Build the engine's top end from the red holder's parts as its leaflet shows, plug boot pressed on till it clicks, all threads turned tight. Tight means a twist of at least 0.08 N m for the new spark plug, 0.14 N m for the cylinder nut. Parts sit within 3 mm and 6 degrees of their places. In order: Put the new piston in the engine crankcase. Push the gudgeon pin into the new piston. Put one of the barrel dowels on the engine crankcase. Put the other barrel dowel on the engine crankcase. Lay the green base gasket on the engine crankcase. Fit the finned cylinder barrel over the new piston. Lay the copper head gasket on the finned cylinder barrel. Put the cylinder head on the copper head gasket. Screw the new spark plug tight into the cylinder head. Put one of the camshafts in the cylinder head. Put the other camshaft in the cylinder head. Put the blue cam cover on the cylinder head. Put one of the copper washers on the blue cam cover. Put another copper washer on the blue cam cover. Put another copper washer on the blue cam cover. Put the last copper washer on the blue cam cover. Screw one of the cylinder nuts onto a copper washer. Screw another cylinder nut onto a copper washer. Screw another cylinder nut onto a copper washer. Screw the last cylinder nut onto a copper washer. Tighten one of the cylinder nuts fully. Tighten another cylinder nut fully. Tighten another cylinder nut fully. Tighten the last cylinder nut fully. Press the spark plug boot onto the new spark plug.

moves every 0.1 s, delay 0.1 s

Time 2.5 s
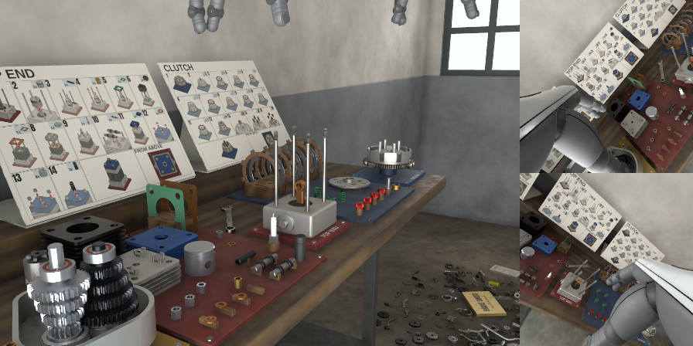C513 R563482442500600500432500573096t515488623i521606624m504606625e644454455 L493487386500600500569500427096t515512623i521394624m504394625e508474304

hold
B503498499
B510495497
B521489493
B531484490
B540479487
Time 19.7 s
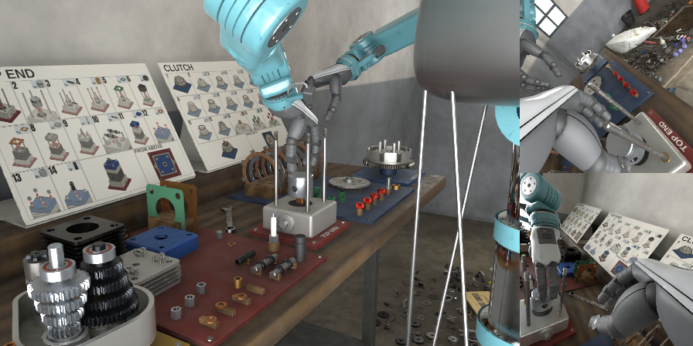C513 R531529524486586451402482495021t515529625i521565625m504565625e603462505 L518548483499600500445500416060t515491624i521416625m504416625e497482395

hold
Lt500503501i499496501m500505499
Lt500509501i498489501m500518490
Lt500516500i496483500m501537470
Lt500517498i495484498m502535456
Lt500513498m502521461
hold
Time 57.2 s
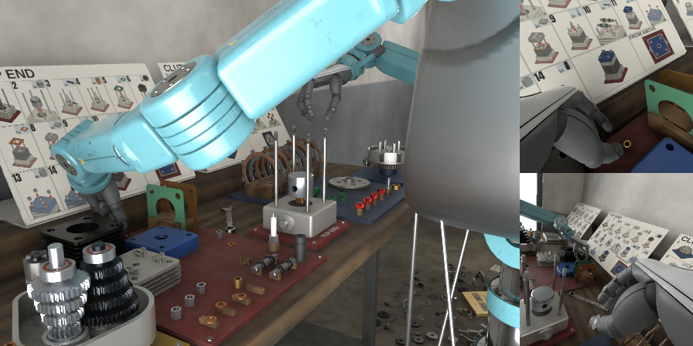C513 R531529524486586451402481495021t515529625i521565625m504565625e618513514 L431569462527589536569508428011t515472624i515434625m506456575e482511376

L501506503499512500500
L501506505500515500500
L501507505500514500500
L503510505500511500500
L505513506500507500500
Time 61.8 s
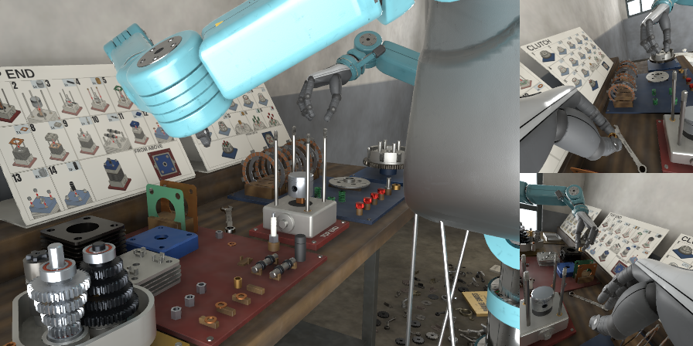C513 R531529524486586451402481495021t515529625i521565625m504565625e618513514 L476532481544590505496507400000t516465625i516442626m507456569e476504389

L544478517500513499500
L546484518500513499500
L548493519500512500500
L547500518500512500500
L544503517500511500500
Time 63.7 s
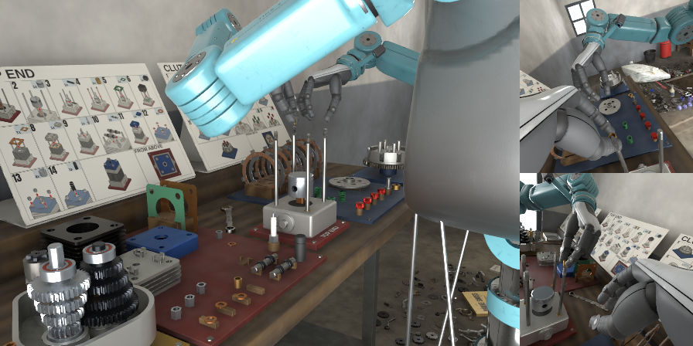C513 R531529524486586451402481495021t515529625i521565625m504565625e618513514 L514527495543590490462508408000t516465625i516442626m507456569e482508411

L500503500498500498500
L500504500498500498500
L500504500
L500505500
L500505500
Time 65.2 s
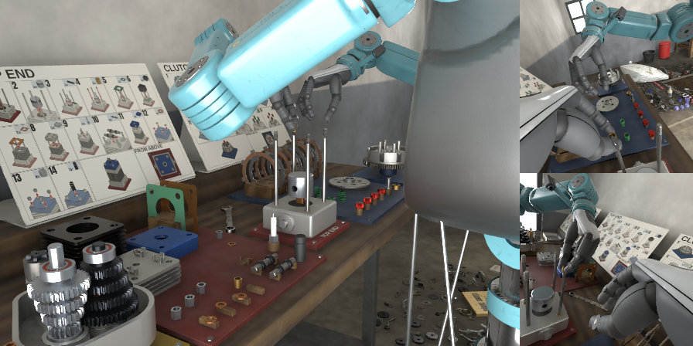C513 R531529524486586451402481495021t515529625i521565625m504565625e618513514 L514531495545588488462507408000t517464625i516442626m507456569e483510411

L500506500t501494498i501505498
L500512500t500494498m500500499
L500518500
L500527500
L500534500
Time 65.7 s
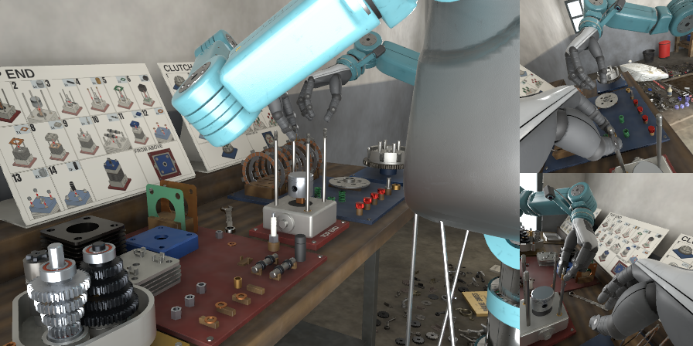C513 R531529524486586451402481495021t515529625i521565625m504565625e618513514 L514539495545588488462506408000t517464625i516442626m507456567e485512410

L500538500
L500539500
L500539500e507509498
L500536499i501506498
L500528500i501505499
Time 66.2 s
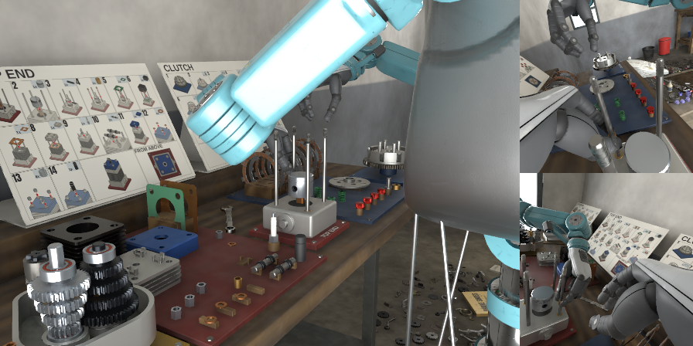C513 R531529524486586451402481495021t515529625i521565625m504565625e618513514 L514559495545588488462506408000t517464625i516442626m507456567e489518409

L500520500
L500511500
hold
L500500500
hold
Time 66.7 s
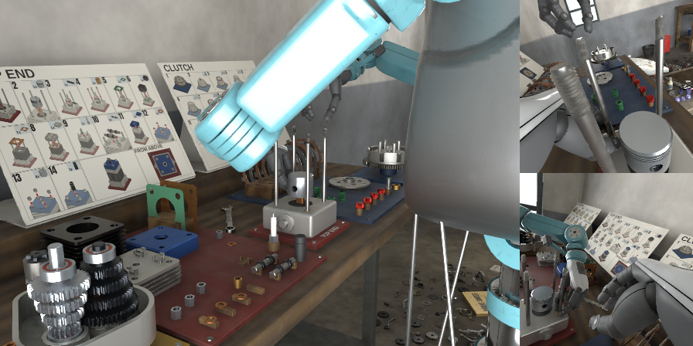C513 R531529524486586451402481495021t515529625i521565625m504565625e618513514 L514565495545588488462507408000t517464624i516442626m507456567e491520410

Lt500496499i500504499
Lt500499500i500502500
Lt500501500i500499500
Lt500501500i500499500
Lt500502500i500498500
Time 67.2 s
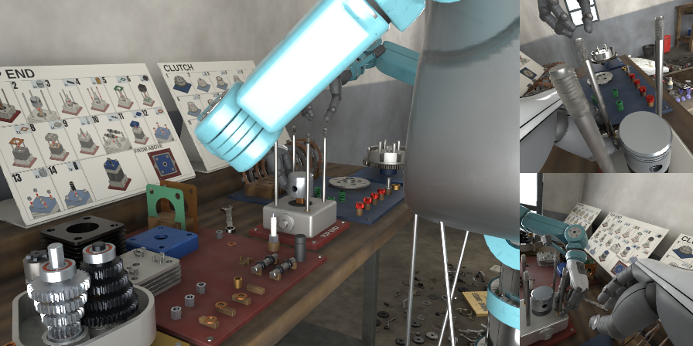C513 R531529524486586451402481495021t515529625i521565625m504565625e618513514 L514565495545588488462507408002t517465625i516440626m507456567e491520410

Lt500502500i500497500
Lt500505500i500494500m500500501
Lt499505499i499495499m500501503
Li499497499m500500505
Lt499502500m500500505
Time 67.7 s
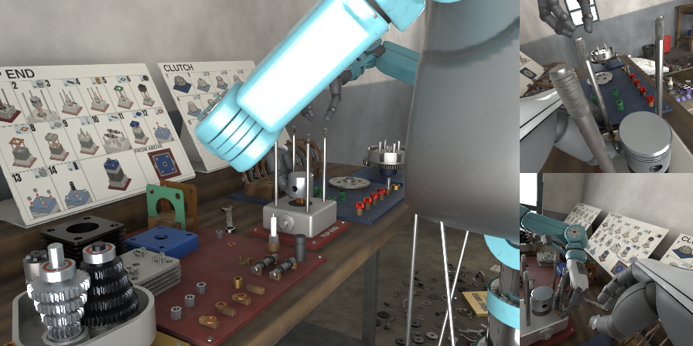C513 R531529524486586451402481495021t515529625i521565625m504565625e618513514 L514565495545588488462506408009t516470624i515435626m507457570e491520410

Lm500500502
Lm500500502
L499498500
L495489502
L491481503
L492486502
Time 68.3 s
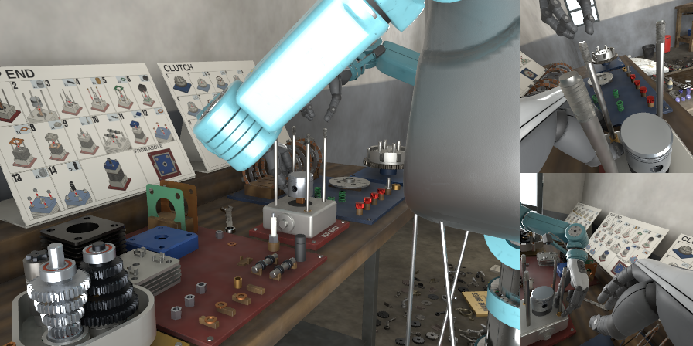C513 R531529524486586451402481495021t515529625i521565625m504565625e618513514 L513562496545588488462507408011t516471625i515435625m507457573e489518410

hold
L500500500
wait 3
R500501500
Re500498498 L500501500e501497501
Re500494497 Le503494501
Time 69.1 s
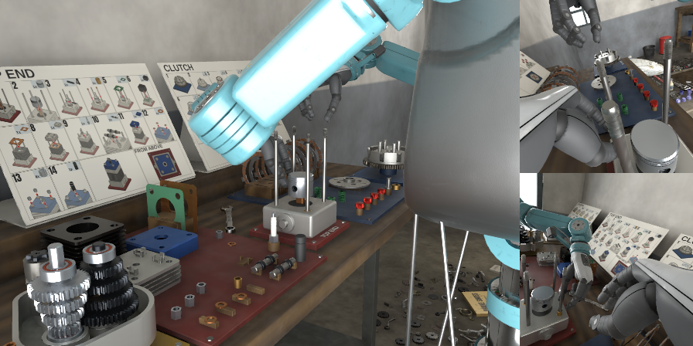C513 R531530524486586451402481495021t515529625i521565625m504565625e618513514 L511559496545588488462506408011t516471625i515435625m507457574e489517410

Re500491496 Le505491502
R500501500e500489495 Le506489502
Re500486495 L500501500e507487503
Re500484494 Le509485504
Re499482493 Le510484505
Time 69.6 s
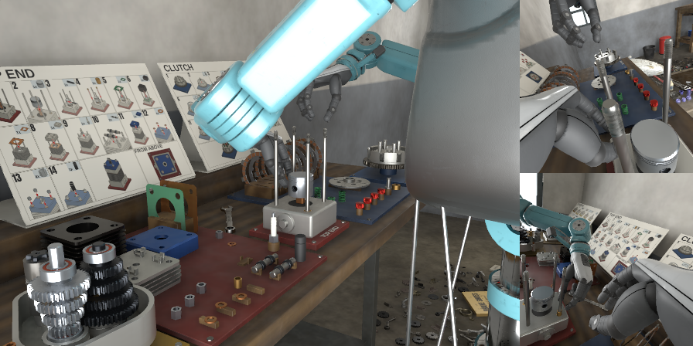C513 R531530524486586451402481495021t515529625i521565625m504565625e618506511 L511560496545588488462507408011t516471625i515435625m507457574e492511412

Re499481494 Le510482505
Re498481494 Le509482506
Re498481494 Le509482507
Re498482495 Le509482507
R500500500e497483495 Le509484508
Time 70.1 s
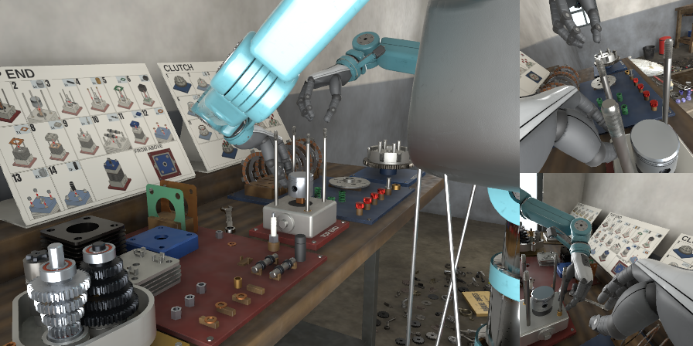C513 R531530524486586451402481495021t515529625i521565625m504565625e617496508 L511560496545588488462507408011t516471625i515435625m507457574e498501415

Re497485496 L500499500e508486507
R500499500e498488497 L500499500e506488506
R500499500e499491498 Le504491505
R500499500e499495499
hold
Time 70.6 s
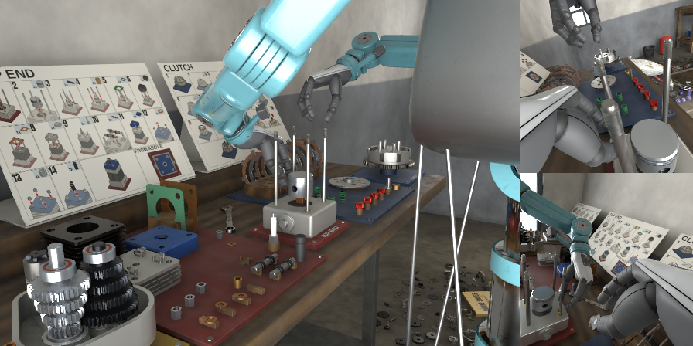C513 R531530524486586451402481495021t515529625i521565625m504565625e616490507 L511559496545588488462507408011t516471625i515435625m507457574e501495418

hold
L499479500t500501500
L499458501500501500500
L499449500501502500500
R500500500 L500448499
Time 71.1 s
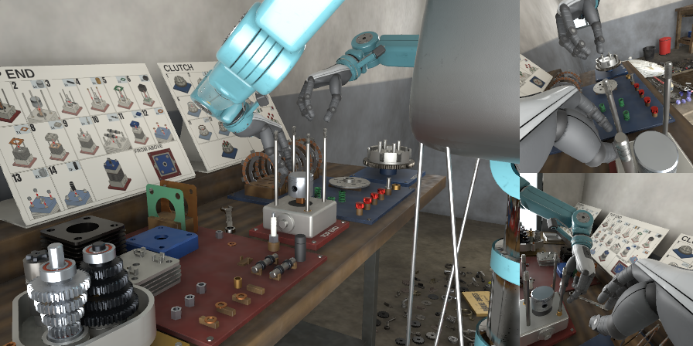C513 R531529524486586451402481495021t515529625i521565625m504565625e616490507 L511548496545589488461507408011t515472625i515435625m507457574e495493413

L498448497500502500500
L495451493
L485463482500502500500e481486483
L476478470
L471493462500502500500
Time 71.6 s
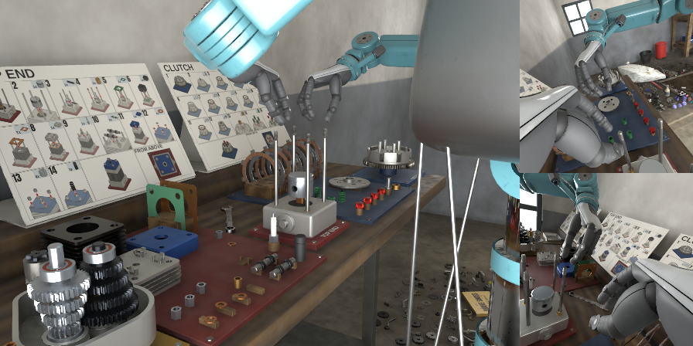C513 R531529524486586451402481495021t515529625i521565625m504565625e616490507 L506524490543589487459507409012t515472625i515435625m507457574e486487404

L470503459
L471506457500502500500
L474507456500502500500
L478507454500502500500
L482507452500502500500
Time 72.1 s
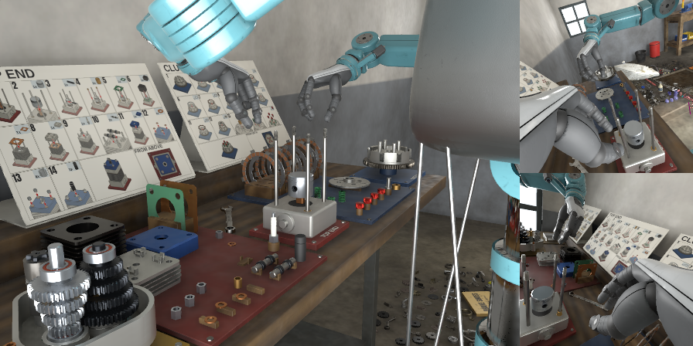C513 R531529524486586451402481495021t515529625i521565625m504565625e616490507 L491526467543589486456507410012t515472625i515435625m507457574e482485385

L486506450500502500500
L490506450500502500500
L493506449
L495507449500502500500e501478459
L496510450
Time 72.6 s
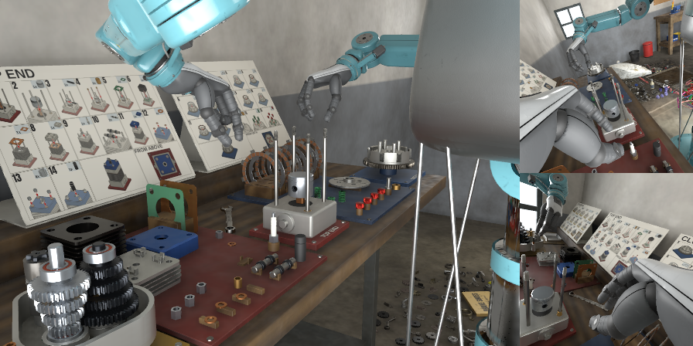C513 R531529524486586451402481495021t515529625i521565625m504565625e616490507 L485529440542590486453508412012t515472625i515435625m507457574e481477362

L497516453500502500500
L498528464500502500500
L498540476500502500500
L499548488500502500500
L500551496
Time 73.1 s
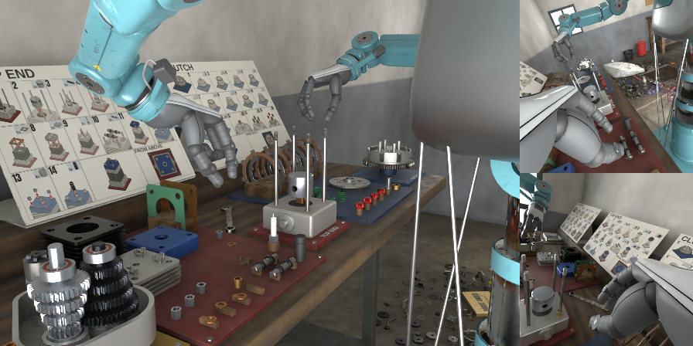C513 R531529524486586451402481495021t515529625i521565625m504565625e616490506 L484544421541590485451509414012t515472625i515435625m507457574e485478355

L500548501499502501500
L500543501
L500535501500501501500
L501526500
L500514500
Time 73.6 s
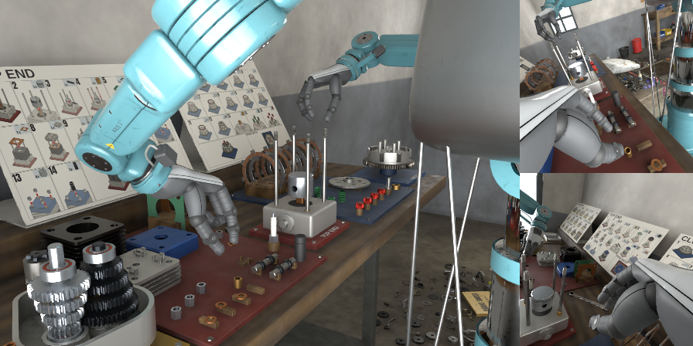C513 R531529524486586451402482495021t515529625i521565625m504565625e616490506 L484567420541590484448508415012t515472625i515435625m507457574e490491366

hold
hold
hold
L504510498
L508520497
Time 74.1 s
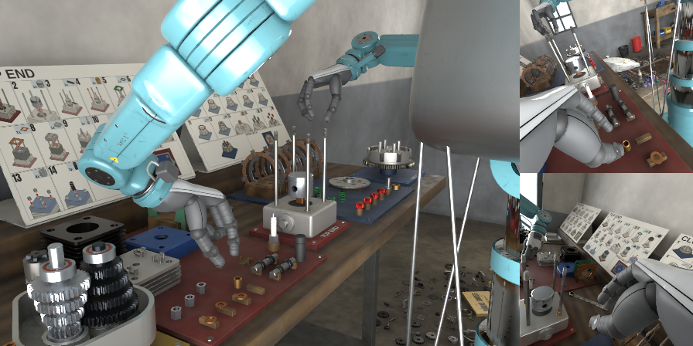C513 R531529524486586451402481495021t515529625i521565625m504565625e616490506 L485570420540590484448508415012t515472625i515435625m507457574e491492367

L510522496
L508518497
L504510498
L501503500
hold
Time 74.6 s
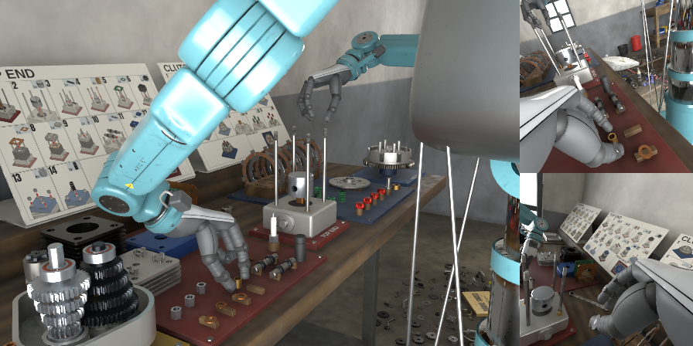C513 R531529524486586451402481495021t515529625i521565625m504565625e616490506 L488578419540590484448508415011t516472625i515435625m507457574e493496369

Lt499500500
L500500500t499497500i500503500
Lt499495500i500505500
Lt499495500
Lt500495500i501505500
Lt500495500i501505500
Lt500495500i501505500
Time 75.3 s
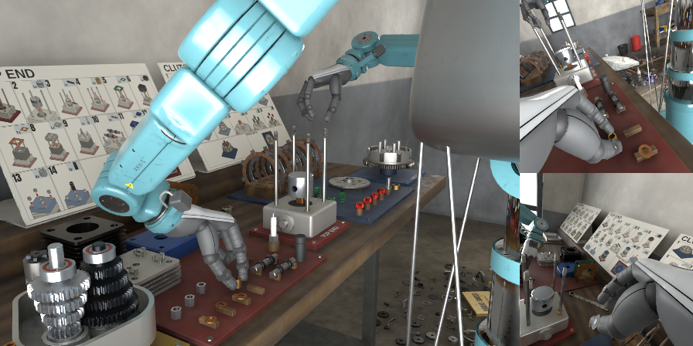C513 R531529524486586451402481495021t515529625i521565625m504565625e616490506 L488578419540590484448508415002t515466625i516441626m507457574e493495369

hold
Lt500496498i500504498
Lm500500497
Lt500493498i501506498
Lm500500497
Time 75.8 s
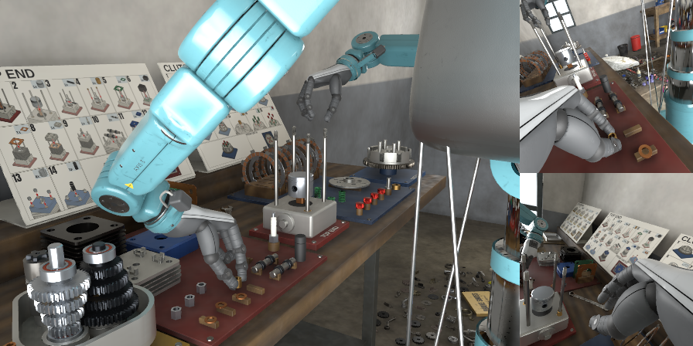C513 R531529524486586451402481495021t515529625i521565625m504565625e616490506 L488578419540590484448508415000t515465624i516442625m507457572e493496369

Lt500494499m500500497
hold
L500498500
L501489501500498500500
L502479504500493500500e495486477
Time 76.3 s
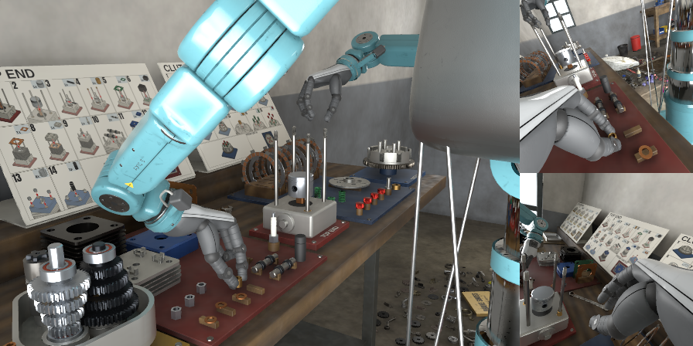C513 R531529524486586451402481495021t515529625i521565625m504565625e616490506 L488576419540590484449508414000t515464625i516442626m507456569e493495367

L507473511500485500500
L512471518500477500500
L516469525500472500500
L519469529501470500500
L519471529501472500500
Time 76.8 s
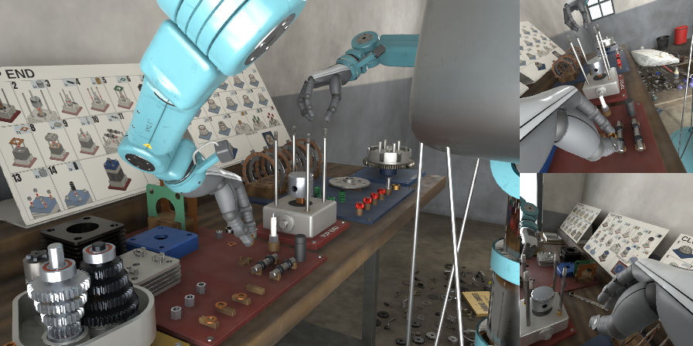C513 R531529524486586451402481495021t515529625i521565625m504565625e616490507 L495560430542591501489507401000t515464625i516442626m507457569e492484350

L517474526500475500500
L515477523500478500500
L515479521501481499500e497491496
L515480520502483498500e514512492
L514482519502484499500t502494499e531531489
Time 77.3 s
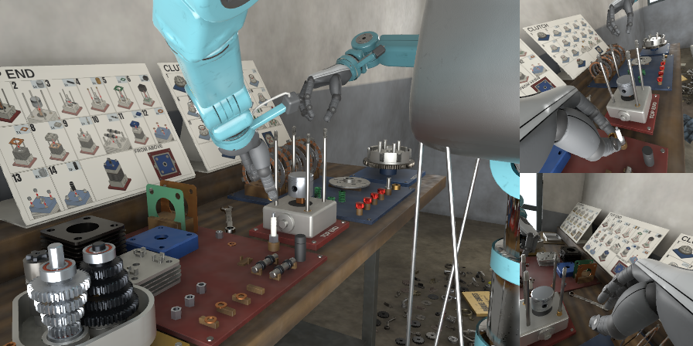C513 R531529524486586451402481495021t515529625i521565625m504565625e616490507 L503548443539590518527507404000t515464625i516442626m507457569e492478345

L515479522500480500500e549548493
L517474527499473500500
L518470531500469501500
L519469532500469501500
L519470531500470501500
